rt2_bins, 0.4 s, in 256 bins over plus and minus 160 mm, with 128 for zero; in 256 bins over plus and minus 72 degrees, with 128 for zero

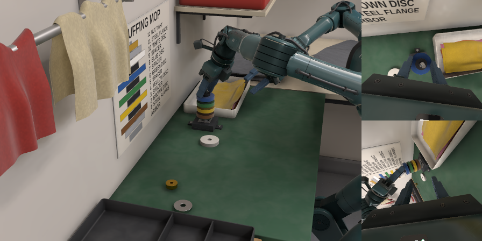R 448 -122 113, 59 66 -46, -31 -35 -89, 50. L 573 4 127, 41 -15 -90, -34 -94 0, 45. Base. Camera 229 1330 700, 28 -85 -44, -95 -30 -1

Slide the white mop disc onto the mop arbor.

0 128 128 128 128 128 128 138 115 132 142 128 128 128 150 128 128 128
